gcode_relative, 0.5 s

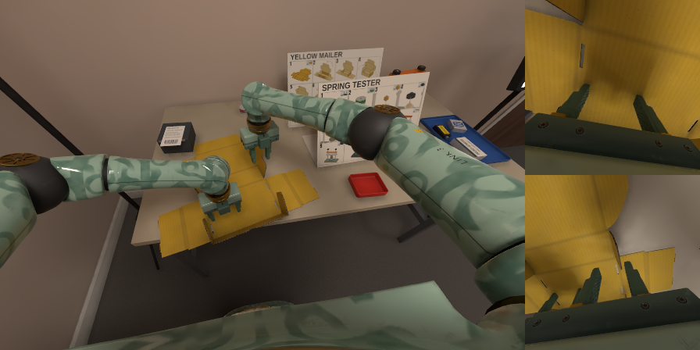R 569 -71 104, -5 -2 -100, 24 -97 0, 40. L 426 66 15, 1 0 -100, 24 -97 0, 75. Base. Head -9 53. Camera 132 -11 583, 60 -9 -80, -15 -99 0

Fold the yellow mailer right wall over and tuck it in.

T1 G91 G1 X17.8 Y-0.7 Z-5.6 A0.4 B-1.3 C0.0 S40.0
T2 G91 G1 X0.0 Y0.0 Z0.0 A0.0 B0.0 C0.0 S75.7
